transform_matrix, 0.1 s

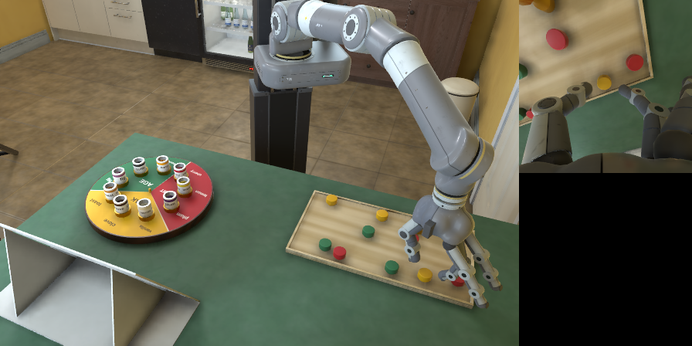R 820 129 61, 4 2 -100, 85 52 4, 46, tips 0 -35 176, 30 124 157, 0 34 178, -30 124 157. Base. Camera 1351 -338 769, -78 14 -60, 18 98 -1
matrix: -0.525 0.850 0.039 0.820 0.851 0.524 0.022 0.129 -0.001 0.045 -0.999 0.061; gripper: 0.046; thumb: 0.000 -0.035 0.176; index: 0.030 0.124 0.157; middle: 0.000 0.034 0.178; ring: -0.030 0.124 0.157
base: 0.000 0.000 0.000

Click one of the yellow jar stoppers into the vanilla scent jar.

matrix: -0.525 0.850 0.039 0.820 0.851 0.525 0.023 0.129 -0.001 0.045 -0.999 0.058; thumb: 0.000 -0.036 0.176; ring: -0.030 0.125 0.157
